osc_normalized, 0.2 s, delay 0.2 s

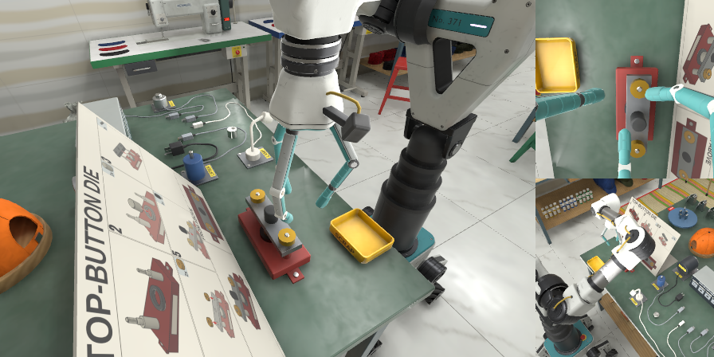R 524 80 145, 0 0 -100, 84 -55 0, 54, tips 0 -33 200, 29 17 199, -29 17 199. Base. Camera 712 309 444, -38 -65 -65, -85 52 -2

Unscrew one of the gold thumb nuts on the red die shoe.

[0.046, 0.004, -0.070, -0.001, 0.008, -0.278, 0.63, 0.000, 0.008, 0.003, 0.010, 0.005, 0.008, -0.011, 0.005, 0.008, 0.000, 0.000, 0.000]
